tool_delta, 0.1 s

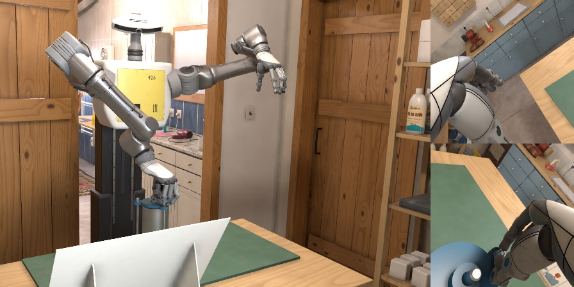R -148 443 1430, 0 100 -1, 90 0 -43, 0, tips 18 39 122, 19 63 123, 7 48 68, -11 45 60. L 203 73 1780, 0 100 0, -56 0 83, 104, tips 9 10 133, 25 -112 135, 7 -113 135, -11 -113 131. Base. Camera 626, 1 16 99, 100 -4 0

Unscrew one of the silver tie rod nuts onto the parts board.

R500500500500501502499t500506498i501494498m500500501r500500500 L500500500 B500500500
